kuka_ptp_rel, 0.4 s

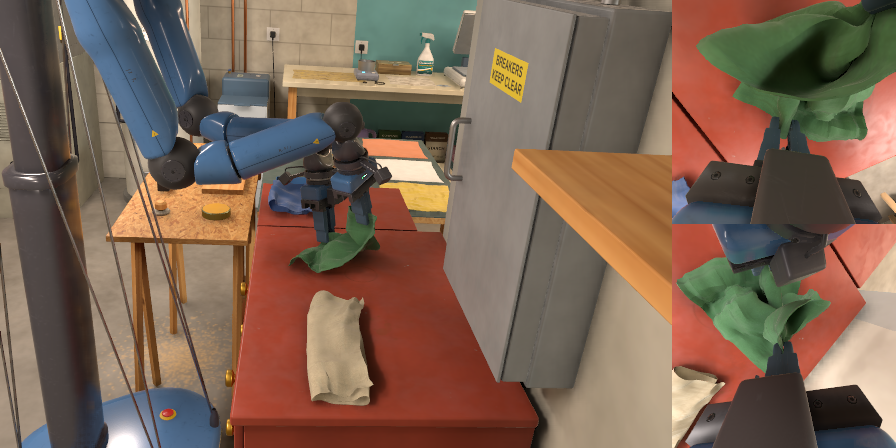R joints -5 15 98 10 -95 -130, 575 -131 1041, 28 20 -94, 62 71 33, 2. L joints -30 16 82 3 -87 -7, 504 -43 955, 14 -14 -98, -61 -79 2, 15. Torso joints 844. Base. Camera 418 -1292 1530, 8 91 -40, 100 -6 6

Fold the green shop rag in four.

R: PTP_REL {A1 0.21, A2 0.01, A3 -0.36, A4 0.38, A5 0.52, A6 0.41}
R: GRIP(0.0)
L: GRIP(0.0)
